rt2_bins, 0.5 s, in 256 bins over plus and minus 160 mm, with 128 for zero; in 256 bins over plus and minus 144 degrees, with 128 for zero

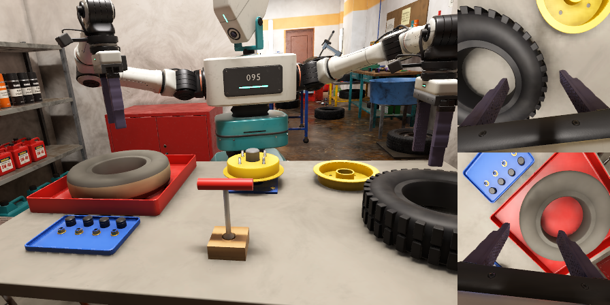R 407 -399 1071, 0 0 -100, -90 -44 0, 88. L 570 324 972, -1 -1 -100, -95 33 1, 96. Base. Camera 1179 -168 1197, -95 6 -29, 8 99 -6

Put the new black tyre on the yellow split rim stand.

0 128 127 133 128 128 128 79 133 129 125 128 128 128 65 128 128 128
